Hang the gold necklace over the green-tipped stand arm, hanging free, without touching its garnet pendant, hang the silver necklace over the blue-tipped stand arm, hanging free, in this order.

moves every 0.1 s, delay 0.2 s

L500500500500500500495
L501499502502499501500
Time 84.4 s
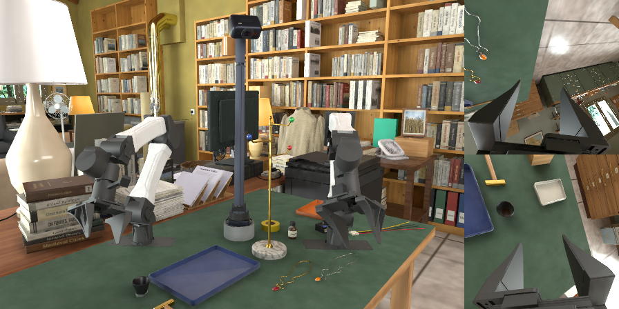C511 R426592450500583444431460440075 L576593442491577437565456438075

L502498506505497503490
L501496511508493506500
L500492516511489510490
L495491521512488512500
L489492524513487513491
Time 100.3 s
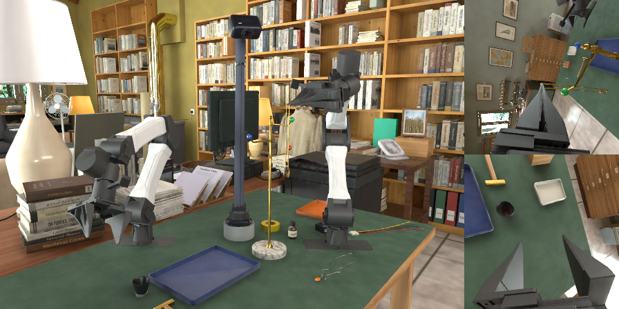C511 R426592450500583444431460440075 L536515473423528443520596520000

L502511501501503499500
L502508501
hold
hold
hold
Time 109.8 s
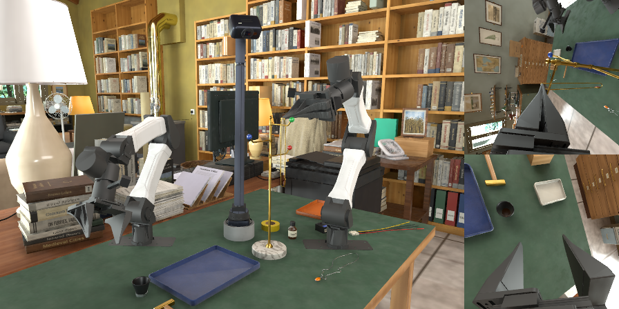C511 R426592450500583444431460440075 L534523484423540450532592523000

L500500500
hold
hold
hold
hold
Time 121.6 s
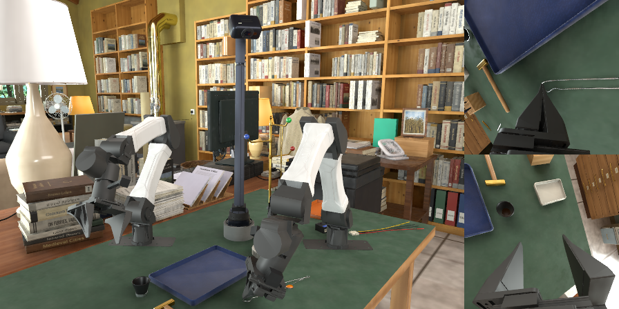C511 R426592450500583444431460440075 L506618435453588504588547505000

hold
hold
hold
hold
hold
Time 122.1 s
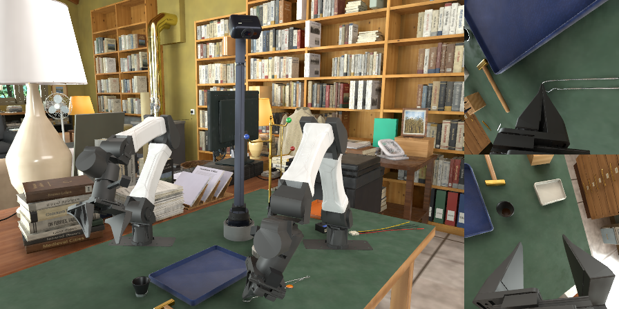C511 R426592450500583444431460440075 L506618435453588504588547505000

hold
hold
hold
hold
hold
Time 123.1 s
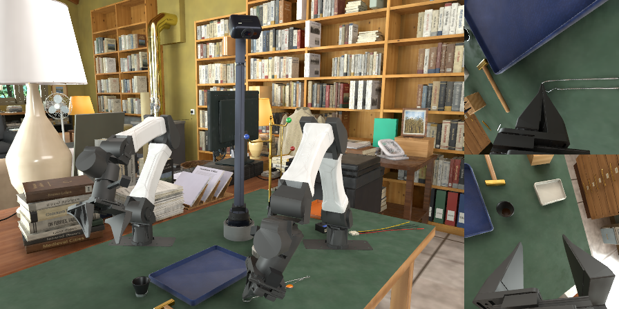C511 R426592450500583444431460440075 L506618435453588504588547505000

hold
hold
hold
hold
hold
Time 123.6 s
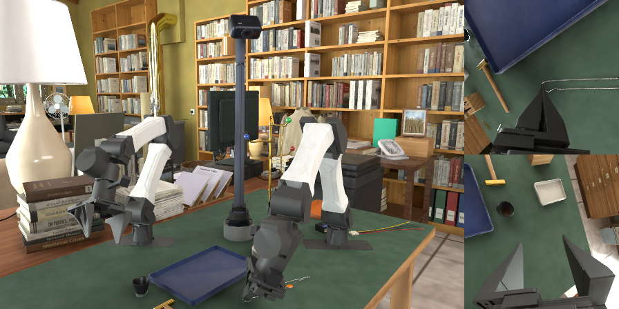C511 R426592450500583444431460440075 L506618435453588504588547505000

hold
hold
hold
hold
hold
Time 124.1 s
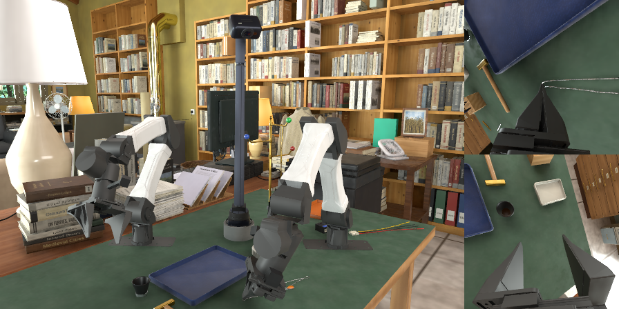C511 R426592450500583444431460440075 L506618435453588504588547505000

hold
L498502500501500500513
hold
hold
hold
hold
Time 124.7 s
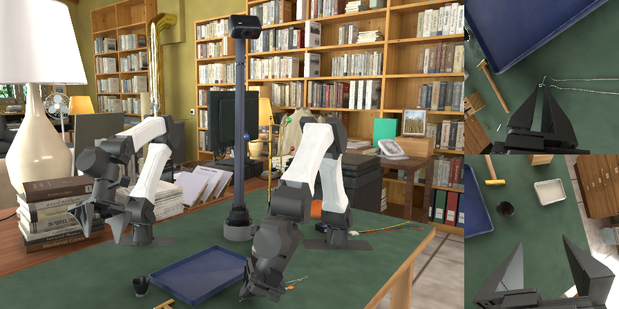C511 R426592450500583444431460440075 L506618435453588504588547505013

hold
R505498496501497501497 L500494499500500500500
R512495492502493501491 L503486498500500500504
R523490485503487502500 L507476498498501500500
R533486479503482503493 L514468496495502499508
R540485476503479503500 L530465493490504497500
R544487476504479504493 L546468491486506495508
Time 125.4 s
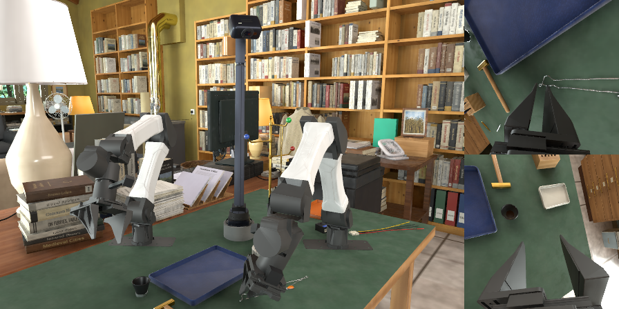C511 R432590446506585447438461431059 L508615436454589505589546505025

R548490478504479504500 L555472491484507493500
R552492480504479504493 L559477496485507491508
R554495484503479504500 L560480502487508490500
R556497487503479505493 L561482507488509489508
R559500491503479505500 L562481509489509488500
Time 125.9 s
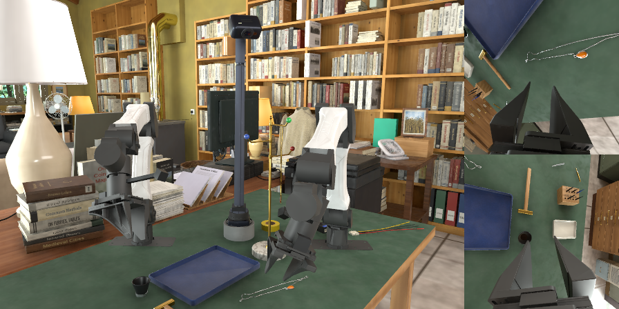C511 R453585436519588456467464413045 L529603431462592489592536487041

R561502494502479505494 L561481512489508487508
R563504499502479504500 L561481515490508486500
R563505503502479505494 L559483519491509485508
R563507508502479505500 L559484522492509484500
R563509511502480505494 L558485525494509484508
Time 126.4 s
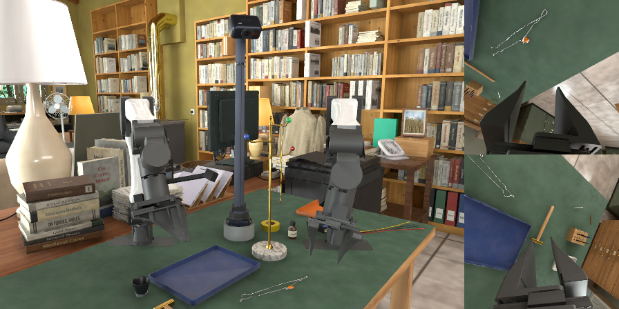C511 R481585433526591467499466406026 L556594435478594476594514469065

R561511517502481505500 L553486527495508484500
R558512520501481505496 L546488526497508485500
R554512522501482505500 L535492522498506488500
R549512522501484504500 L525495517500504492500
R537511518501488503500 L514499511
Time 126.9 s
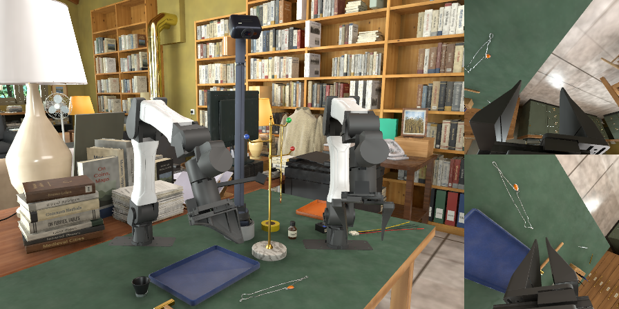C511 R509589439529593477530469410016 L580587444497595467589488457073

R525509513500492503500
R513505507
hold
R502502501500498501500
hold
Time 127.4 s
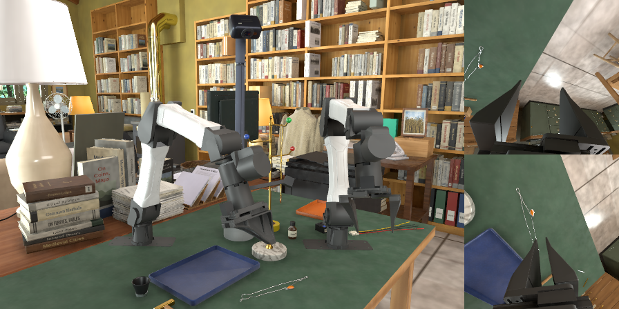C511 R522592445529594482543470415016 L584586447500594467588484455073

hold
R500510502502500503500
R499518505503500506500
R499528509504500509500
R499534511505499511500
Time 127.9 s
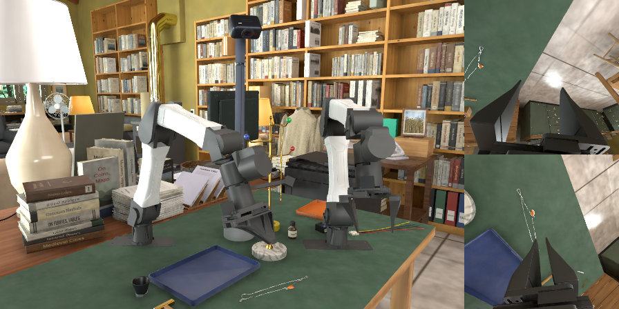C511 R522594446528595483544472415016 L584586447500594467588484455073

R499537512506499511500
R499535510506500511500
R500527507504500508500
R500518505503500506500
R500510503
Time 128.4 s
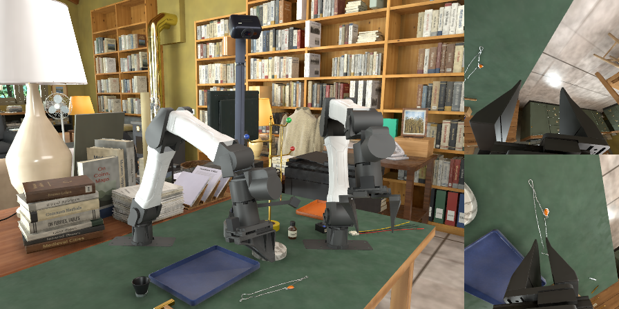C511 R521607450513599490548485414016 L584586447500594467588484455073

R501506501
hold
hold
R502507498505501504500
R503512495509501506500
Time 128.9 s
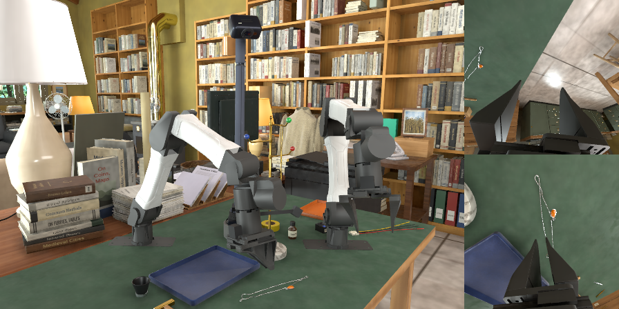C511 R521610451511599492549488414016 L584586447500594467588484455073

R505518494512501508500
R503521493513501508500
R502521494509501505500
R500520496
R499516499
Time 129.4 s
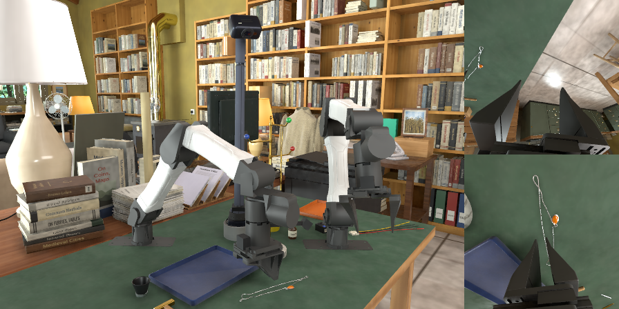C511 R523617449501600507548505412016 L584586447500594467588484455073

R499514499
R498515501
R497514502
R497512501
R497512502502500501484
